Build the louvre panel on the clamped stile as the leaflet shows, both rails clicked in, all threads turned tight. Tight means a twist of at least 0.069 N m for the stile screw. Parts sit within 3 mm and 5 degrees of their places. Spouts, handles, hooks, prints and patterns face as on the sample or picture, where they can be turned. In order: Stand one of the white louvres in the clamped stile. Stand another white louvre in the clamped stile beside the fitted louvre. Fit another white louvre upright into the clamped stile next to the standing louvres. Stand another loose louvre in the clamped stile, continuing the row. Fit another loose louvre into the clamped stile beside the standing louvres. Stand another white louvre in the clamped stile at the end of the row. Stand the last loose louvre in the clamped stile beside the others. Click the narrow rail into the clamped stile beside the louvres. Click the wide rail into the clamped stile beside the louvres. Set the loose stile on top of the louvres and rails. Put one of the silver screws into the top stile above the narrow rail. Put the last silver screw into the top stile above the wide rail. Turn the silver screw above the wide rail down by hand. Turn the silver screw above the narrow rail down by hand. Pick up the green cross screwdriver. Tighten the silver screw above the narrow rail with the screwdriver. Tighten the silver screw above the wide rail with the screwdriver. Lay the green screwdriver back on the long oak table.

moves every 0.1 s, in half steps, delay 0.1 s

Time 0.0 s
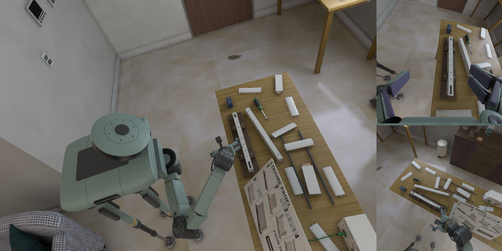C552 R478773405500573568597483518120e423778312

hold
R500494500
R500480500e500482500
R500466500e500466500
R500458500e500458500
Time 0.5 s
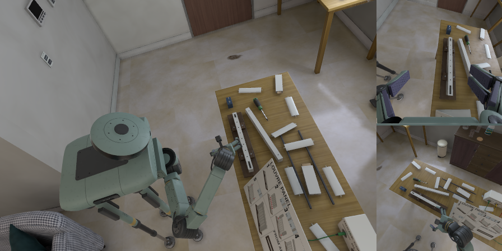C552 R478769405500573568597483518120e423774312

R500462500e499460498
R500476500e499472498
hold
hold
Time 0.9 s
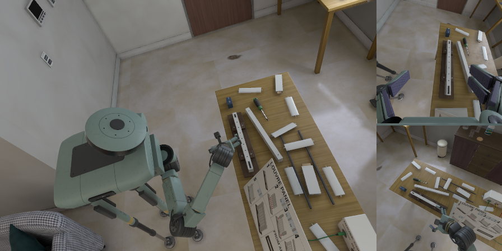C552 R478763405500573568597483518120e423768312

hold
hold
hold
R493488501504494505500
R482476499507488512500
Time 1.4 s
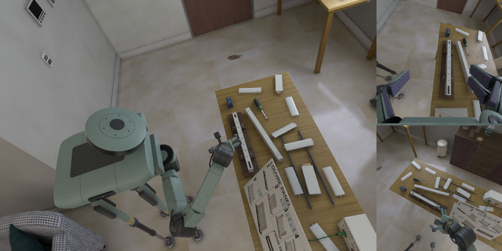C552 R478763405500573568597483518120e423768312

R466456499515478521500
R453436499518468529500
R445424496519462533500
R441424491518460535500e550494524
